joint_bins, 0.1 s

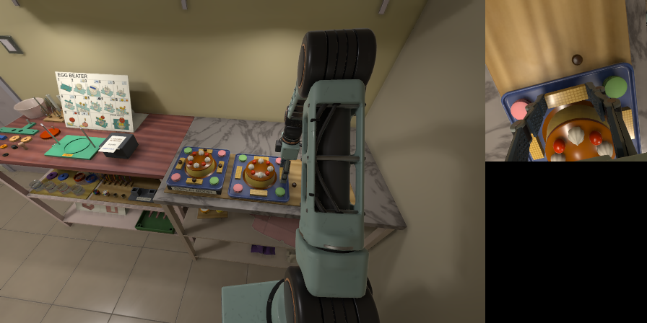R joints 7 41 -6 100 6 40 86, 525 -103 52, -1 0 -100, -98 21 1, 71. Torso joints 377. Base. Camera 0 127 694, 69 -7 -72, -10 -99 0

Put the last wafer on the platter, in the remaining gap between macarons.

128 129 128 128 128 127 128 131 128 128 128 128
